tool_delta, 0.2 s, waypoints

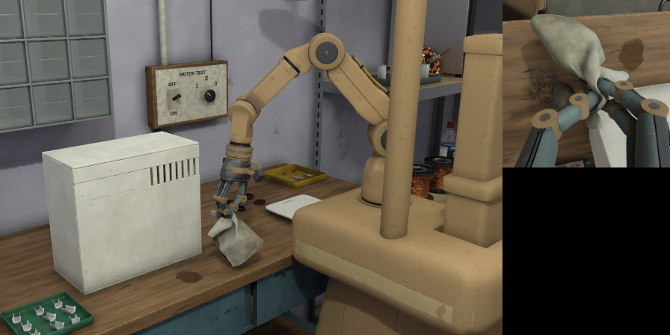R -45 451 1170, -13 98 -12, -74 -18 -65, 0, tips 0 6 119, 10 15 120, -10 12 123. Camera 578, 0 28 96, 100 0 0

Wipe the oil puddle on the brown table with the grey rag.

R500500500t500521483i500489496m500473487
